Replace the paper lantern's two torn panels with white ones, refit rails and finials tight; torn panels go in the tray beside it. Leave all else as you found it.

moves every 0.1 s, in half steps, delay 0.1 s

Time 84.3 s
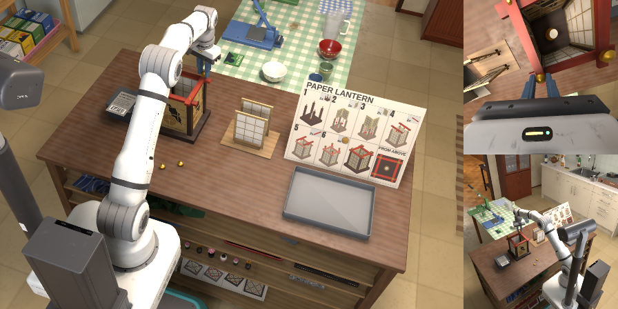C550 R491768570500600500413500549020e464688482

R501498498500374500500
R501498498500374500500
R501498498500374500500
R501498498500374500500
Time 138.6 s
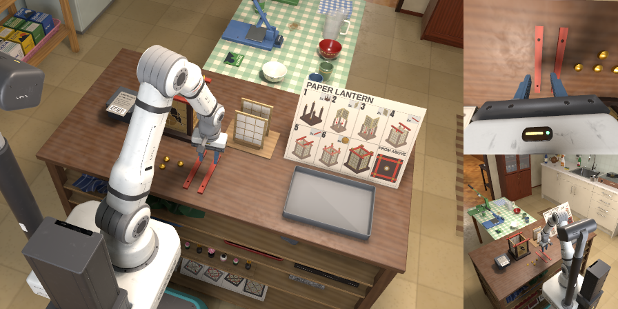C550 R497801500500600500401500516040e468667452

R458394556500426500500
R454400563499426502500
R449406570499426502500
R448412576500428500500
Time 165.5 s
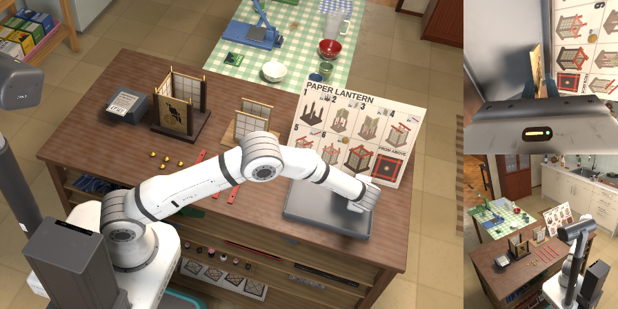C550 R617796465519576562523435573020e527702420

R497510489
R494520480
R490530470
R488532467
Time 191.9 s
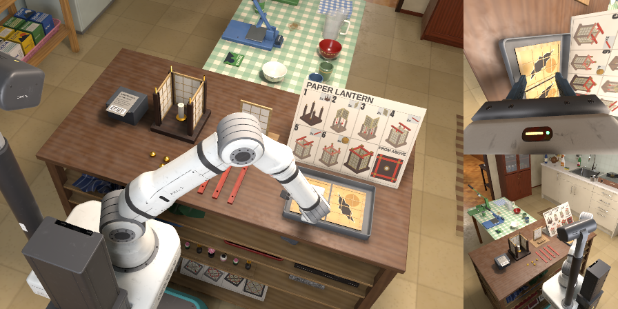C550 R583803459519576562523436573060e514685417

hold
R496484510499500502470
R491466522497500501500
R477446549492500502500
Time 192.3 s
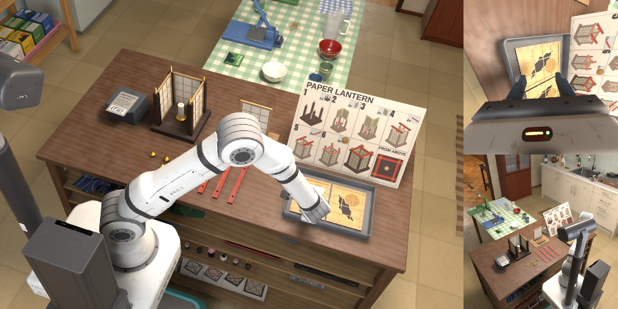C550 R583803459518577561523436573057e513684418

R463440571484502507500
R455436592478502510500
R449438600473502509500
R448442606473500509500
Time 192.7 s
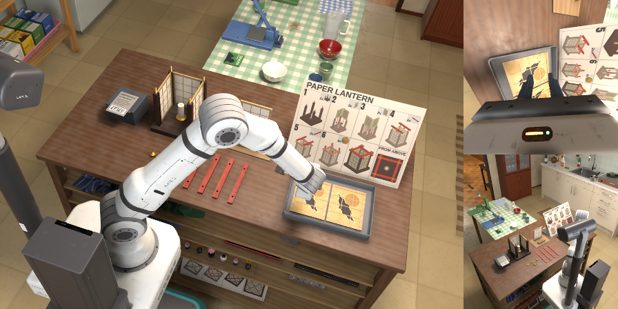C550 R576791472516583553526444579030e502676425

R446444610473502509500
R446448610472502511500
R446450610472502511500
R446454610472502511500
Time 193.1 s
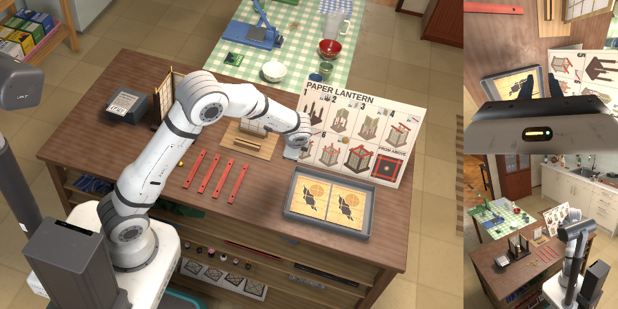C550 R565779495511593536529463588030e491671437

R445456612473502509500
R444458613471502508500
R444460613473502509500
R444466616473502509500
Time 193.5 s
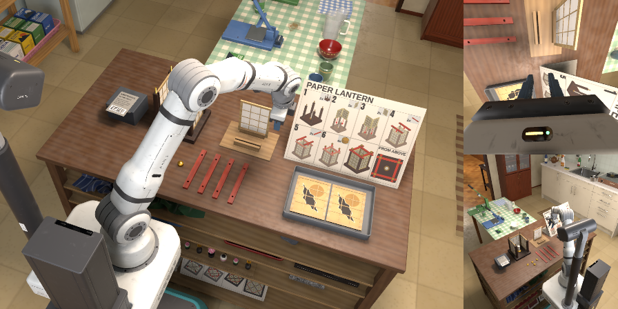C550 R554770517505599516532483593030e487674450

R444474613478502510500
R450490603485502505500
R460508583
R475528551
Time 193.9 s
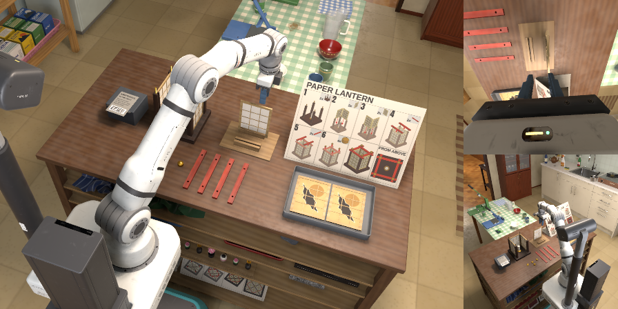C550 R542765540500600500534500594030e486685467

R491540522
R500536504
R500524500
hold
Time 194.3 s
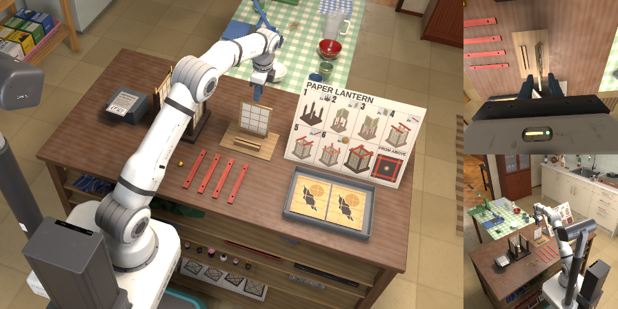C550 R539772547500600500534500594030e486690473

R500504500
hold
hold
hold
R500516500
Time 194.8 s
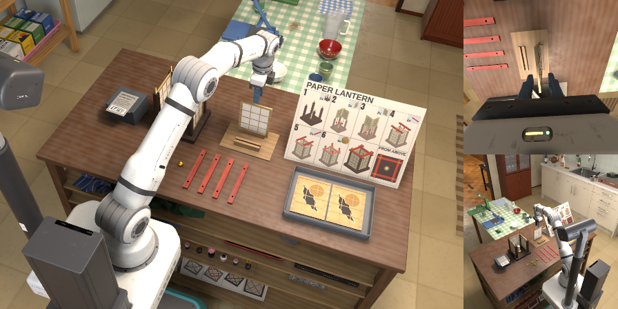C550 R539773547500600500534500594030e487690473

R500536500
R502554501
R502560501499502502500
R502560501
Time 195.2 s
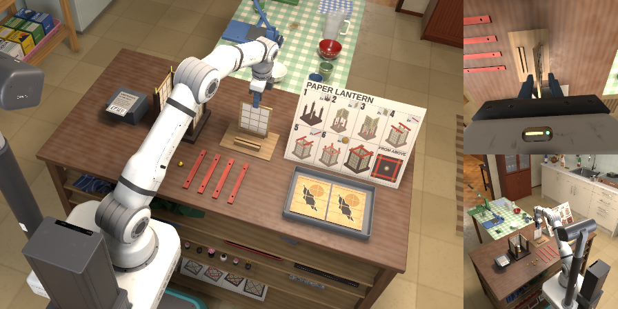C550 R540781547500600500534500594030e487692474

R500558500500500500500
R500540500
R498524499
R500508500
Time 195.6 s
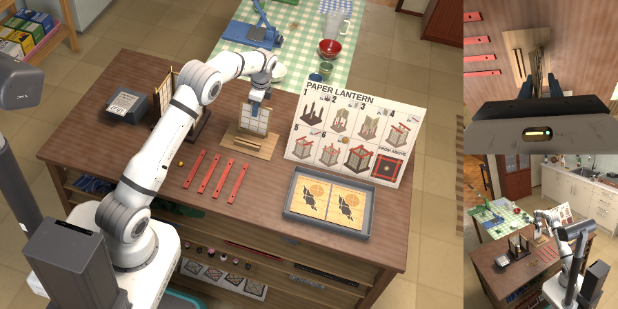C550 R540791547499600500534500594030e489696476

hold
hold
R500500500500500500470
hold
hold
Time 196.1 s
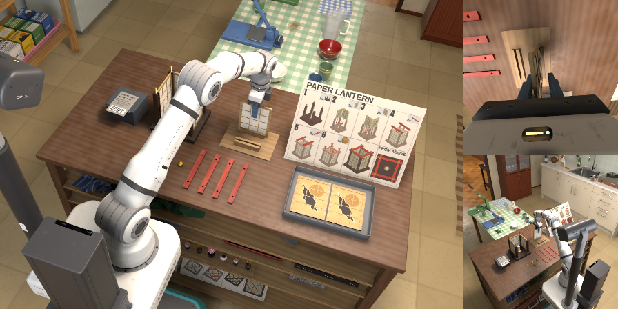C550 R540792547499600500534500594027e489696477

hold
hold
hold
hold
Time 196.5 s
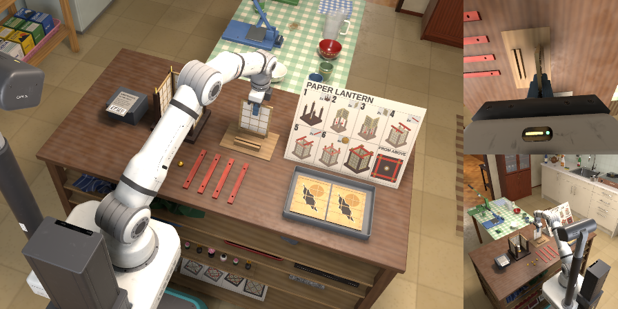C550 R540792547499600500534500594004e489696477

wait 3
R500482500
R500462500
R498442499
R497430498
R484412499497500501500
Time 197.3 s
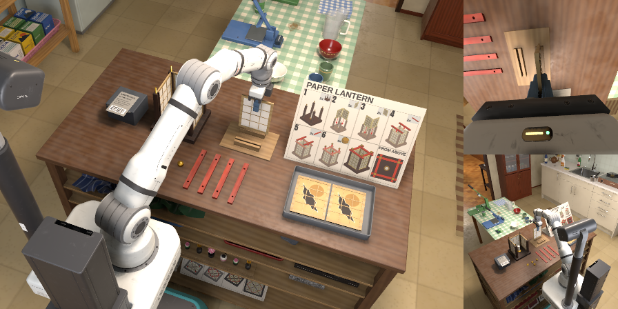C550 R540786547500600500534500594004e488694475

R468398502493500500500
R447392502490500501500
R431398502489500503500
R416404502489500503500
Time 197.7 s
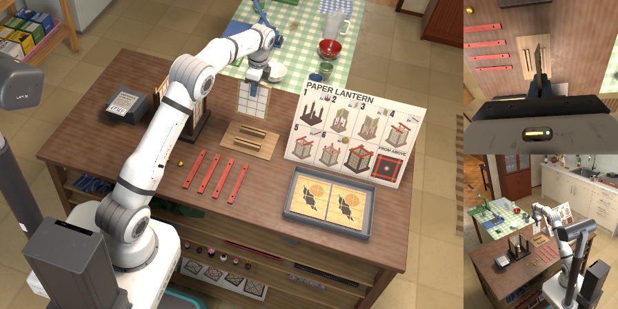C550 R534766547499600496534504594004e483688473

R408412504489500503500
R400420506487500502500
R394426507486502503500
R390432507488502504500
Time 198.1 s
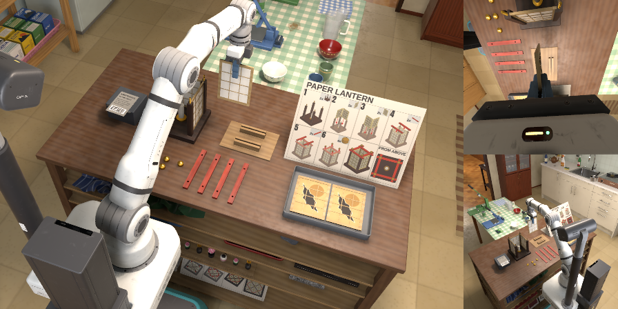C550 R515748548498599489534511593004e474682471

R387438507489500503500
R384446508489500503500
R382454509489500503500
R382466509491500504500
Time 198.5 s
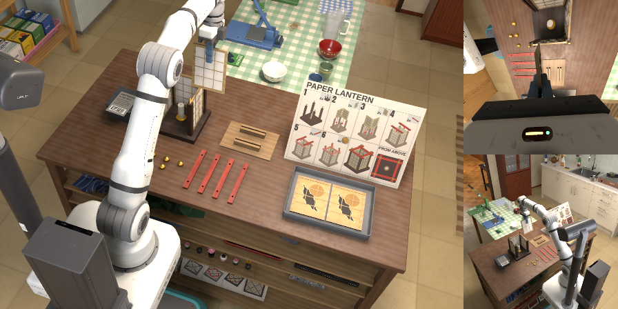C550 R493735550497598481535519592004e464679472

R387478507492500502500
R407500506494500501500
R433520505
R466536502
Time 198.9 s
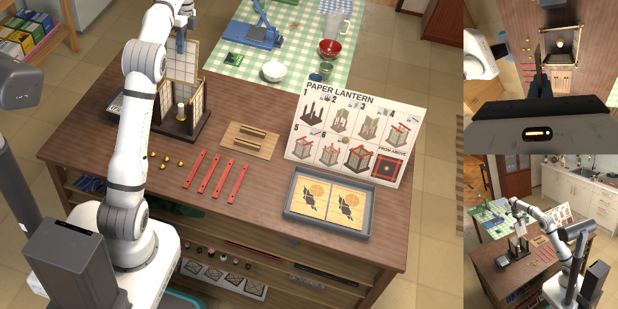C550 R470731551496597475534525591004e455678474

R486542500
R498534499
R500522500
hold
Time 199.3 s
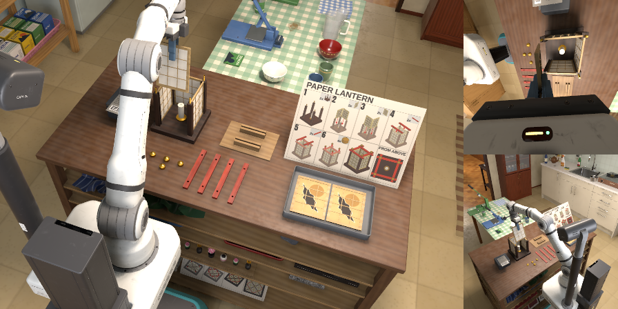C550 R465738551496597475534525590004e453678474

hold
hold
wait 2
R503506499
R503512499
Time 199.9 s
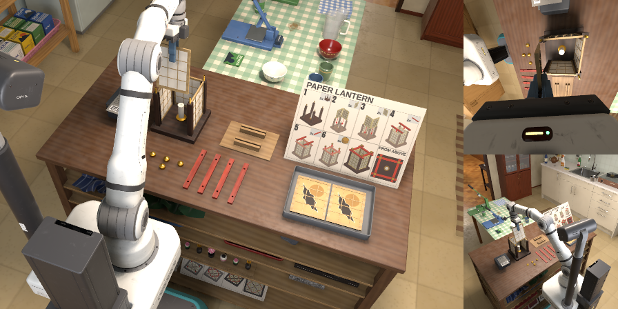C550 R465739551496597475534525591004e453678474

R503520499
R500526500
R498528499
R500524500
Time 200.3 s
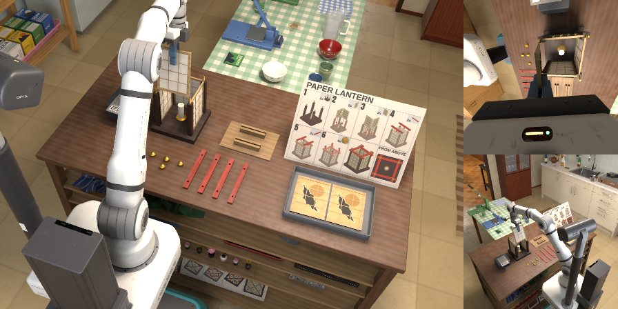C550 R466743551496597475534525591004e453678474

R500518500
R501514498
R500510500
R502506501
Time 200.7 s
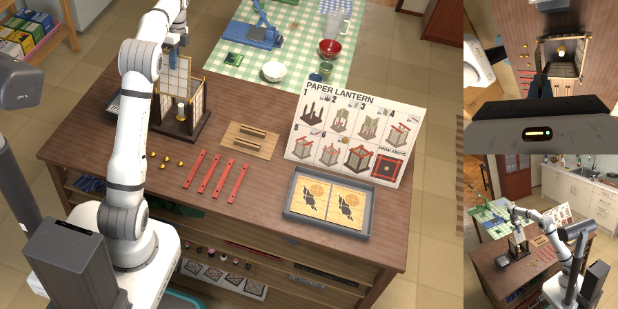C550 R466747551496597475534525591004e453679474

R501504503502498501500
R502502504
R501500503506500499500
R498500499507502497500
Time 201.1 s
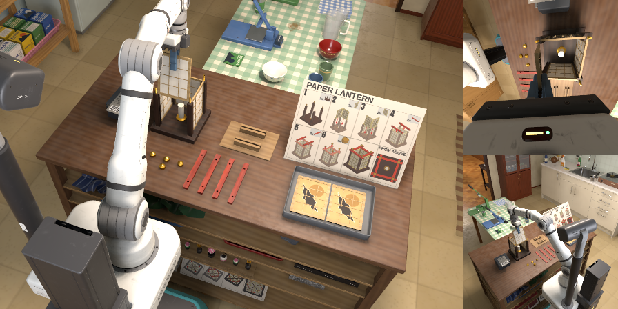C550 R466748552496597475533525591004e453679475

R494500494509502496500
R492500490512500496500
R493500489511500497500
R496500488509500501500
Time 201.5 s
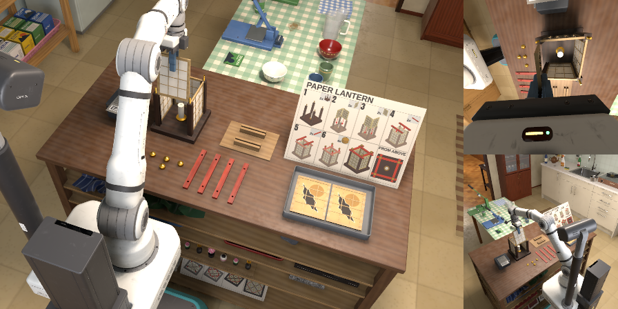C550 R465748551497598480534520592004e452676471

R500502493505500503500
R501502498505500503500
R502502501
R502502501504500500500
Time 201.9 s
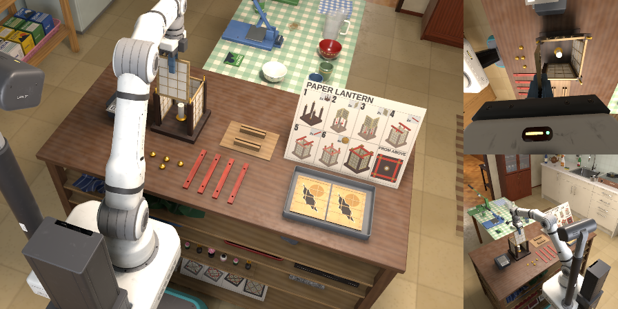C550 R465748549497599485534515593004e452673467

R501502498507500500500
R500502493513500498500
R498504487514500497500
R498506485514500497500
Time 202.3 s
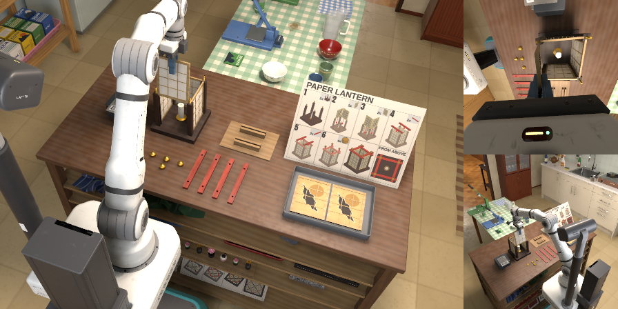C550 R465749548497599488534512593004e451671464

R497504489
R499500494504500500500
R501500498500500500500
hold
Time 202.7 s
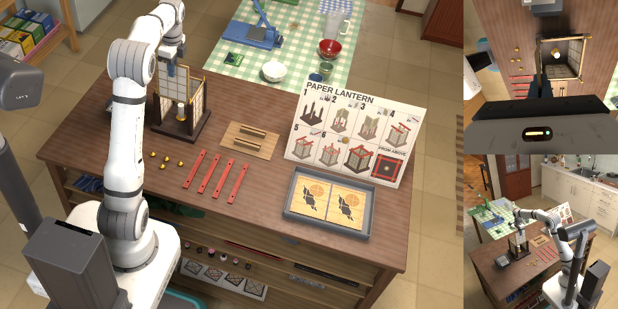C550 R465750546498600495534505594004e451668459

R500500500
R499504497503500499500
R498514492507500500500
R499526490508500498500
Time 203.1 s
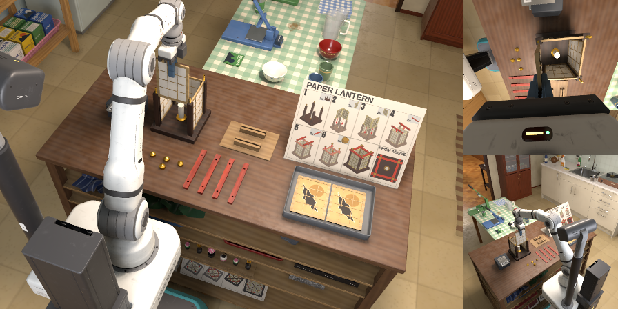C550 R465750546499600496534505594004e451668459

R499536494506500499500
R498552499
R500566500
R500574500
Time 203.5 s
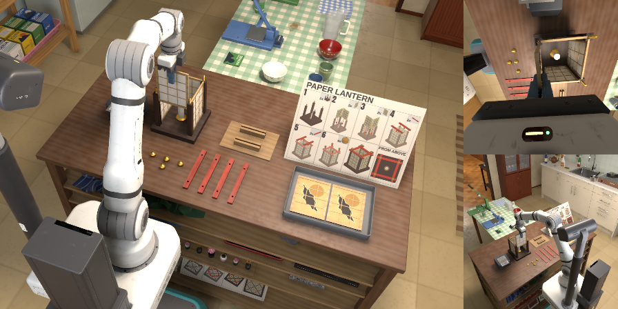C550 R465757545499600500534501594004e450667458

R501574498
R500576500
R500574500
R500572500
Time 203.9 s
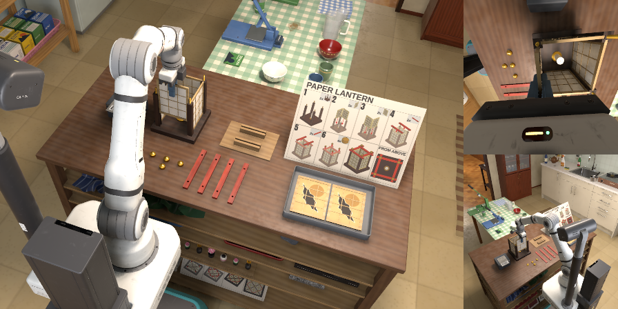C550 R465773545499600500534501594004e451670463

R500566500
R500552500
R498534499
R500518500
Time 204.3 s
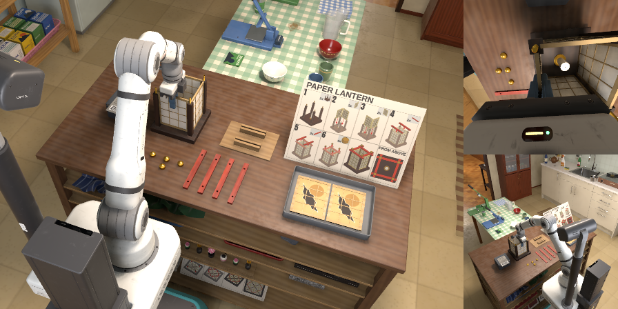C550 R465786545499600499534501594004e452674469

hold
R501504498
hold
hold
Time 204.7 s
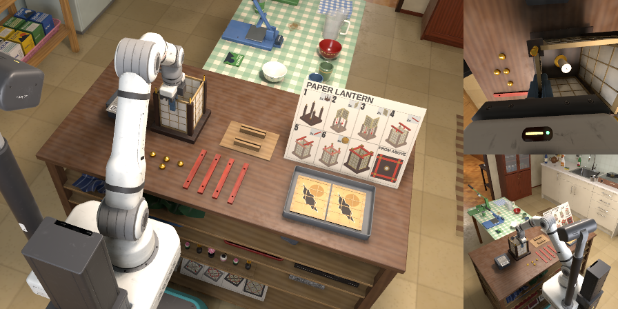C550 R465788545499600500535501594004e452675469

R500500500
hold
hold
R500500500
hold
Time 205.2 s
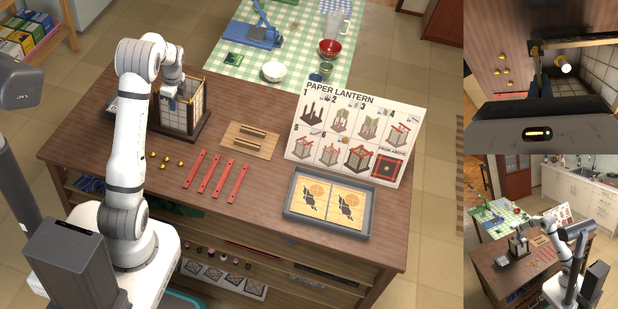C550 R465788545499600500534501594004e452675469

hold
hold
hold
R500500500500500500526
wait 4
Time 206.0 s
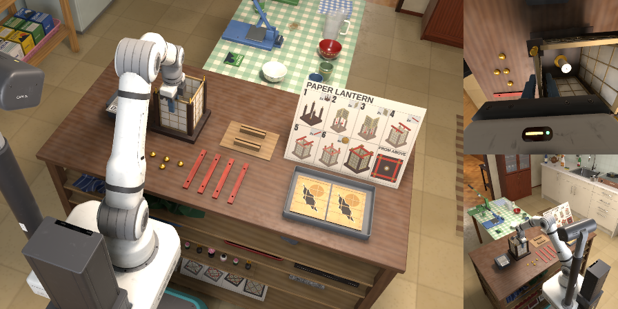C550 R465788545499600500534501594025e452675469

hold
R500494500
R501480498
R501460498500500500510
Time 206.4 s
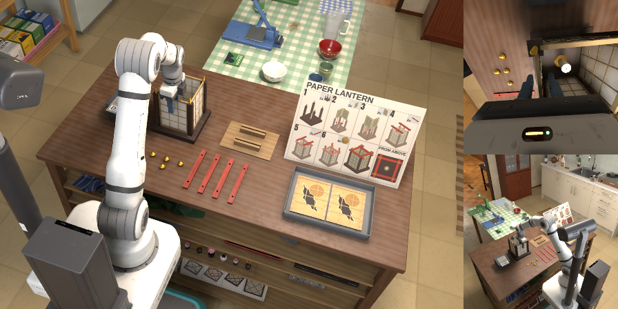C550 R465787545499600499534501594030e452675469

R501432498
R502412497500496500500
R511402486500482500500
R526408469500468500500
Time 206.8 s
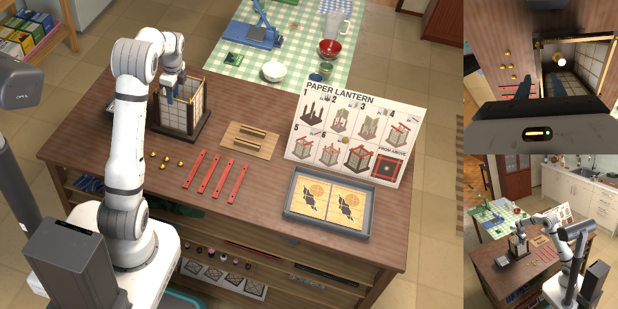C550 R465773545499600500533500595040e451671464

R549432444500450500500
R569464420500438500500
R583498405500428500500
R587524401500424500500
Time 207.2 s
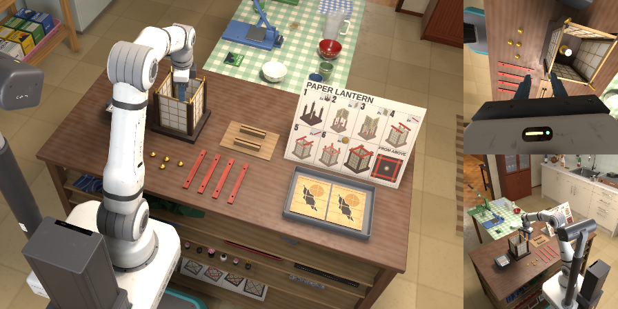C550 R476761532499600500496500600040e453664451

R586546403498422499500
R584560406498422499500
R579570410498422499500
R577580414501422498500
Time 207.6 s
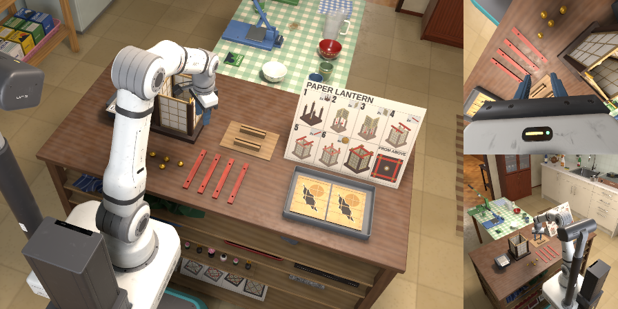C550 R493771513499600500445499584040e458661442

R571590420501422498500
R564598427499426497500
R553604441498444499500
R541604457498464499500
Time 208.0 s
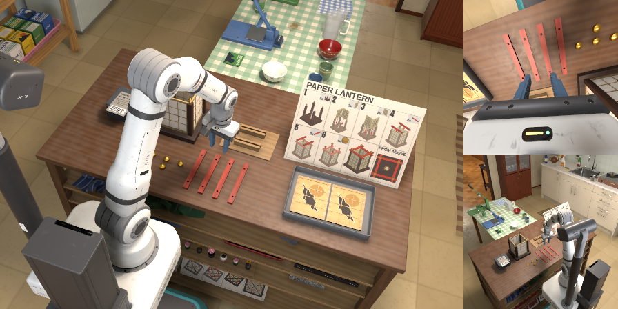C550 R507789497499600500411499545040e466663443

R525590475499482497500
R509570489
R501544498
R500524500500500500500
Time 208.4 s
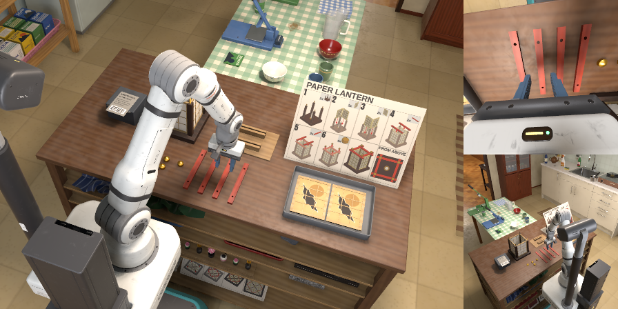C550 R512806493500600500406500534040e476670451

R500510500
hold
hold
R500502500
R500516500
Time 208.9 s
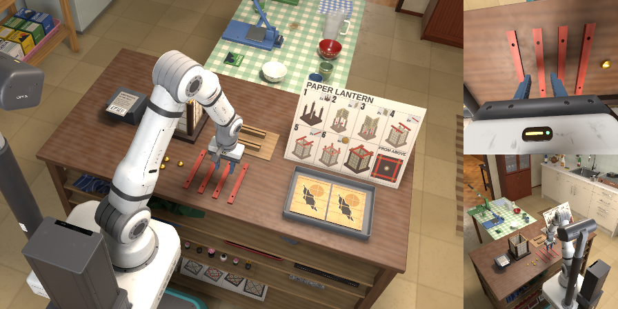C550 R512808493500600500406500534040e478671453

R500536500
R500550500
R500554500
R500540500
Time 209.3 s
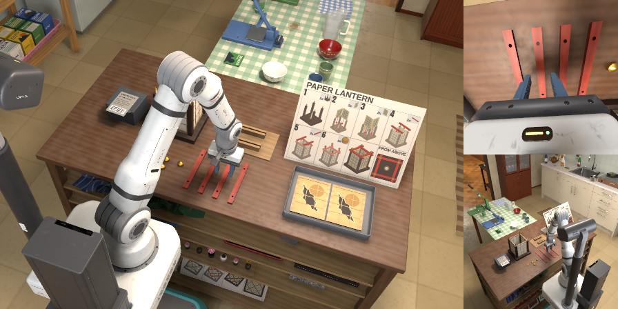C550 R512814493500600500406500534040e481675456

R500524500
R500510500
hold
hold
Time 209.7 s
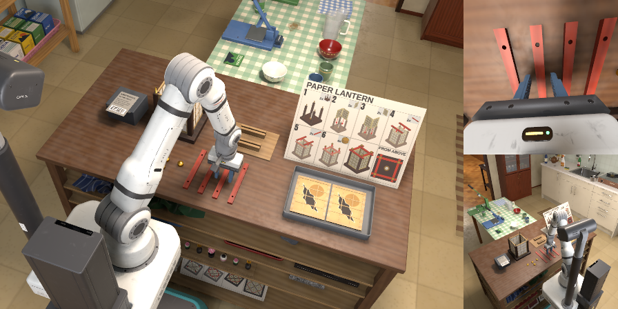C550 R512820493500600500406500534040e484678460

R500500500500500500460
hold
hold
hold
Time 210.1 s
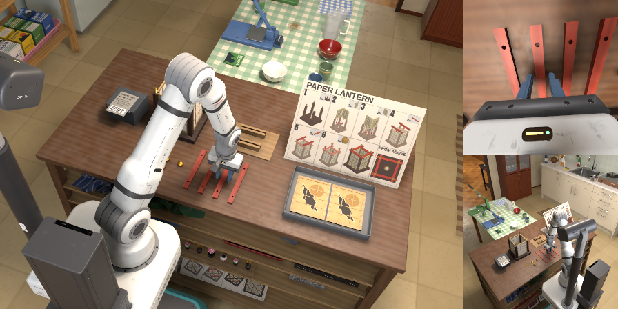C550 R512821493500600500406500534029e484678460

hold
hold
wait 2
R498480499
R499456502
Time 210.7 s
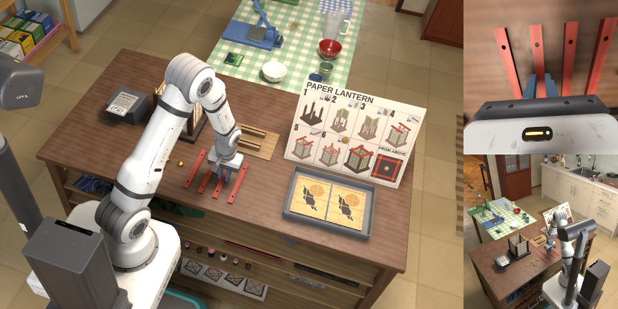C550 R512821493500600500406500534017e484678460

R495426508
R491408518
R483392539
R475388560500502500500
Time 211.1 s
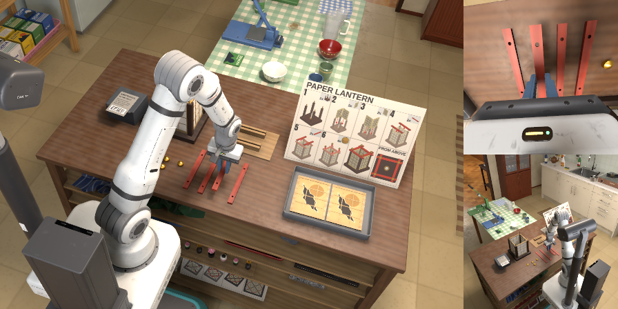C550 R511808494500600500406500534017e477671453

R467392576500510500500
R463398585499522502500
R461406593499546502500
R460412598502568501500
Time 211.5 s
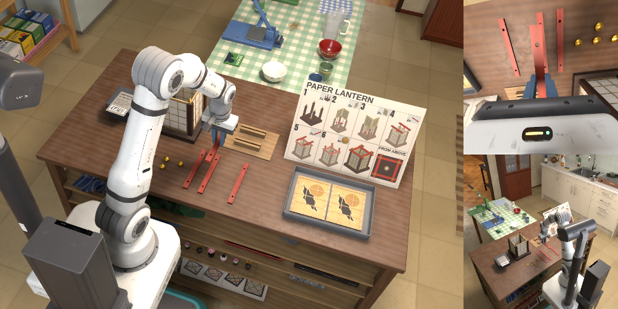C550 R505785508500600500409500541017e466665448

R457420603502582501500
R455424606502584501500
R453430610500584500500
R454434612500584500500
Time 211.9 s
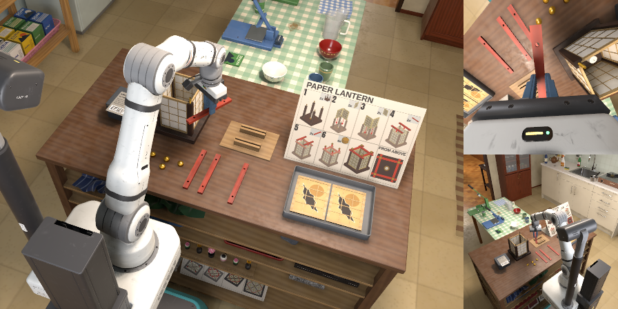C550 R496768529500600500442500581017e462666453

R451440616502584501500
R449448619502584501500
R448462621502582501500
R449478619500574500500
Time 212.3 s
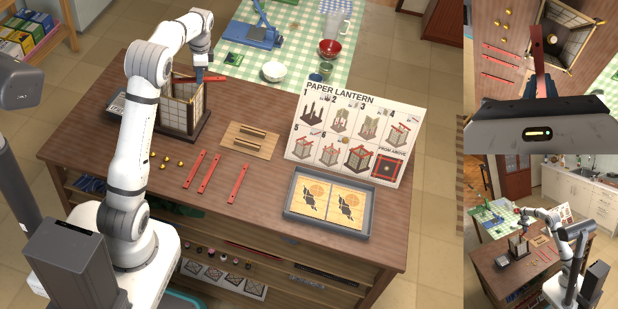C550 R486756552500600499496501600017e459673466

R457504603502550501500
R467528579502526501500
R483548546502510501500
R495554520
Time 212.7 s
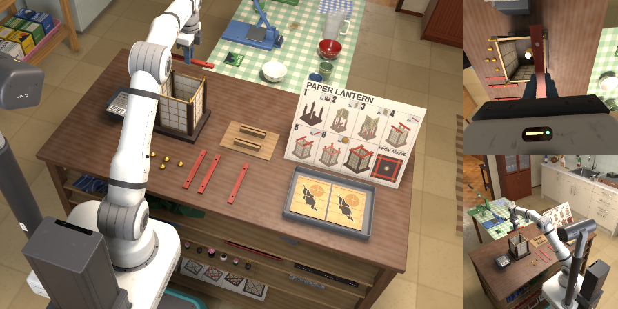C550 R477755573499600499533501594017e457686482

R500544504
R500526500
R500512500
hold
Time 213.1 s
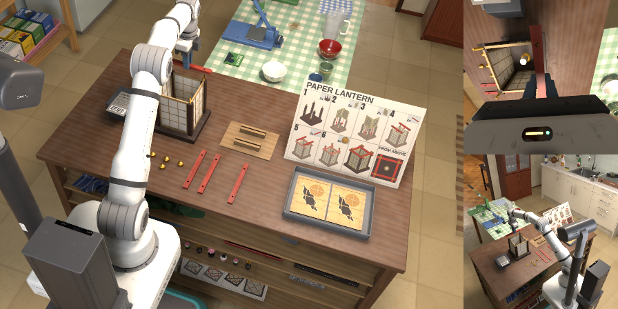C550 R476764575499600500534500594017e457690485

hold
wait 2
R499502497
R499506497
R499510497
